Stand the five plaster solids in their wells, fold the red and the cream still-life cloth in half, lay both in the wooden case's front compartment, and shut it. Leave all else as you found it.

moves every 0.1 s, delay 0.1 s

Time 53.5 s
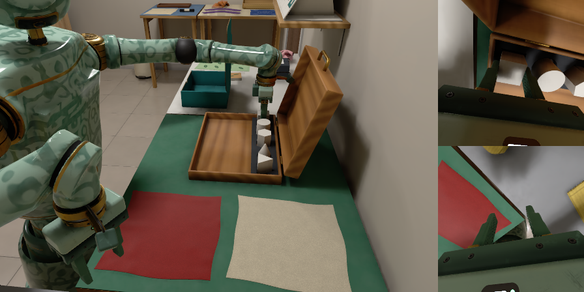C534 R446615328500600500441500419054e388570287 L538636494500600500489500401041e469579515

L499507500
hold
hold
R503503509500492500500 L499499500499500500510
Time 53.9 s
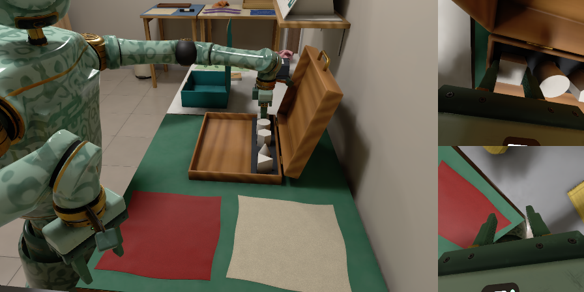C534 R446615328500600500441500419054e388570287 L538638494500600500489500401041e469580514

R506507518500482500500 L499497500499500500508
R509511526500472500500 L500487500500500500500
R511513530500464500500 L499475499
R511513528500460500500 L493471492500502500500
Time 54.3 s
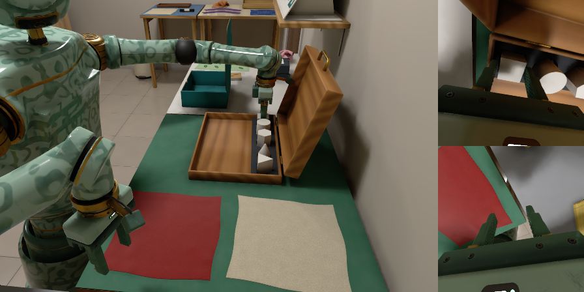C534 R449619336500600499468499405054e395571288 L538635494500600500489500401049e468580515

R510512524501458500500 L485474483500505500500
R509511519501457500500 L473486469500511500500
R508510516501457500500 L462497456500516500500
R507510512501457500500 L457504450500522501500
